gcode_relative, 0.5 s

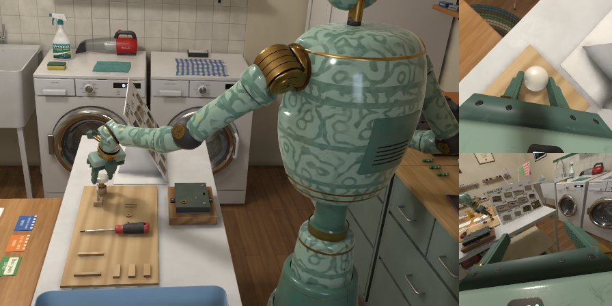R 332 -237 196, 80 58 -14, 58 -81 -1, 110. L 545 520 70, 42 2 -91, 9 -100 2, 47. Base. Camera -981 1098 910, 74 -53 -41, -56 -83 6

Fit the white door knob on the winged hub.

T2 G91 G1 X-28.5 Y-19.3 Z60.8 A0.2 B-1.5 C0.1 S40.1
